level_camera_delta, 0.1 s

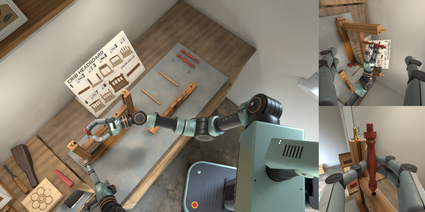R -316 1140 309, -95 0 -32, -32 -1 95, 13, tips 0 -16 145, 12 15 146, -12 14 146. L -244 1014 114, -45 57 68, -32 -82 48, 126, tips 0 75 145, 12 -74 147, -12 -74 147. Base. Camera 1415, 0 93 36, 100 0 0

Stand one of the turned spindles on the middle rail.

R500504501500500500487t500520491i500484493m500485494 L500500500500500500500t500500500i500500500m500500500 B500500500
